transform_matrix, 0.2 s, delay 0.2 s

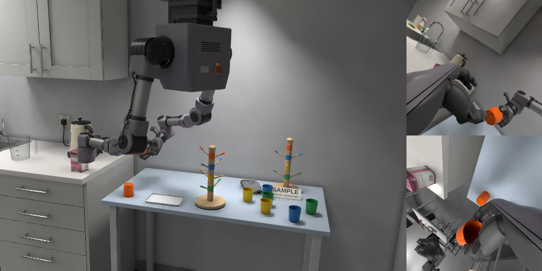R 460 -117 1049, -19 97 15, 15 18 -97, 51, tips 15 13 124, 23 80 125, 5 80 125, -12 42 56, -28 39 51. L 454 92 1118, -3 -98 -17, -98 6 -16, 59, tips 15 -10 124, 24 -83 125, 5 -84 125, -11 -40 66, -27 -37 59. Base. Camera -996 1169 1568, 61 -76 -22, -78 -63 3
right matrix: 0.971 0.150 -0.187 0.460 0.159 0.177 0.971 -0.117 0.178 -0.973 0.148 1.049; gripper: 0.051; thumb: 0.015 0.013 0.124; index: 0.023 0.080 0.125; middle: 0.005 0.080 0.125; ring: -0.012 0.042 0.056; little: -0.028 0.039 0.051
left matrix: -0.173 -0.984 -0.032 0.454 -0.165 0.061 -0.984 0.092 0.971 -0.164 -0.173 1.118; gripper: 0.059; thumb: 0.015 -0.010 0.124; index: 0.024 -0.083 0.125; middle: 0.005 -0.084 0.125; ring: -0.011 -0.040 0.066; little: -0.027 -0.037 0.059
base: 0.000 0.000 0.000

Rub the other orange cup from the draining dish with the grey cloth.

right matrix: 0.770 0.529 -0.356 0.447 0.364 0.094 0.927 -0.186 0.523 -0.844 -0.121 1.015; gripper: 0.037; thumb: 0.016 0.028 0.123; index: 0.023 0.071 0.124; middle: 0.005 0.071 0.123; little: -0.027 0.039 0.051
left matrix: -0.173 -0.984 -0.033 0.454 -0.164 0.062 -0.984 0.092 0.971 -0.165 -0.173 1.118; thumb: 0.015 -0.009 0.124; little: -0.027 -0.038 0.059
